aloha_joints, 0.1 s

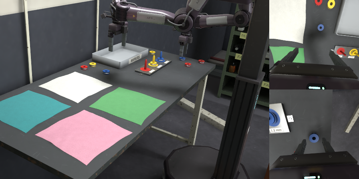R joints -13 -2 12 93 -3 -79 -9, 363 -286 47, -1 0 -100, -1 -100 0, 56. L joints 22 -3 23 76 -65 -103 44, 523 266 185, 0 0 -100, 0 -100 0, 110. Torso joints 942. Base. Camera -303 1568 671, 43 -80 -43, -86 -51 8
[0.385, -0.060, 0.404, 1.330, -1.133, -1.792, 0.765, 1.00, -0.235, -0.044, 0.208, 1.615, -0.050, -1.380, -0.155, 0.51, 0.942, 0.000, 0.000, 0.000]

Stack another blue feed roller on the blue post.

[0.384, -0.061, 0.406, 1.332, -1.133, -1.793, 0.764, 1.00, -0.231, -0.036, 0.198, 1.584, -0.045, -1.346, -0.150, 0.51, 0.942, 0.000, 0.000, 0.000]
